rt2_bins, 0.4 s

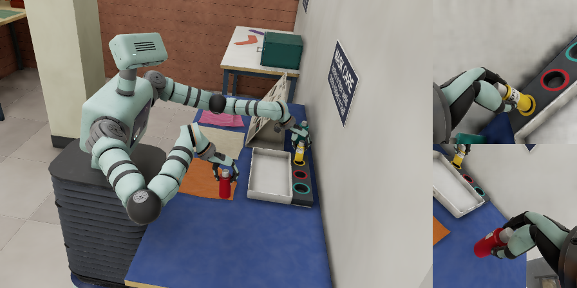R 481 -172 178, 15 1 -99, 99 5 15, 34, tips 13 13 105, 18 61 105, 4 59 105. L 764 206 111, 17 -1 -98, -98 4 -17, 27, tips 12 -19 105, 17 -58 105, 3 -57 105. Base. Camera 548 -1121 911, -10 84 -53, 99 16 7

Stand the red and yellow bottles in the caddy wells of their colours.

0 128 128 128 128 128 128 196 128 128 128 128 128 128 128 128 128 135 127 123 128 128 128 218 128 128 128 128 128 128 128 128 128 128 128 128
